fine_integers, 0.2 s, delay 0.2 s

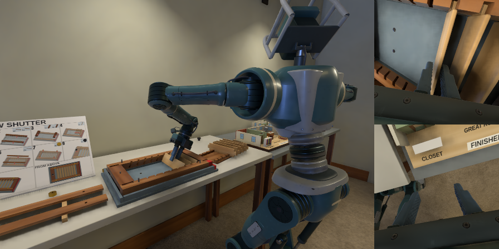R 329 -374 162, 0 0 -100, 10 -100 0, 63. L 368 378 53, -7 49 -87, 13 -86 -49, 16. Base. Camera -391 695 388, 87 -45 -19, -46 -89 0
32851,-37354,16201,31331,1557,40,6319,36844,37794,5321,-26194,-1984,520,1587,0,0,0

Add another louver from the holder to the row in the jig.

32853,-37352,16199,31331,1557,39,6319,36975,37016,6685,-26211,-1976,530,1584,8,3,1
